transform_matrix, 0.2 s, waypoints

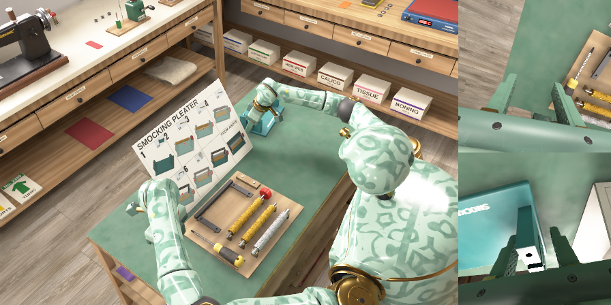R 651 -405 32, 34 1 -94, -3 100 0, 45. L 542 259 184, 0 0 -100, 0 -100 0, 52. Base. Camera 107 659 1097, 37 -60 -71, -87 -49 -4
right matrix: -0.939 -0.034 0.344 0.651 -0.033 0.999 0.009 -0.405 -0.344 -0.003 -0.939 0.032; gripper: 0.045
left matrix: 1.000 0.001 -0.001 0.542 0.001 -1.000 -0.001 0.259 -0.001 0.001 -1.000 0.184; gripper: 0.052
base: 0.000 0.000 0.000

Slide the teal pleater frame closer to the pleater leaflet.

right matrix: -0.939 -0.034 0.343 0.651 -0.033 0.999 0.009 -0.405 -0.344 -0.003 -0.939 0.032; gripper: 0.007
left matrix: 1.000 0.001 0.000 0.542 0.001 -1.000 0.000 0.259 0.000 0.000 -1.000 0.184
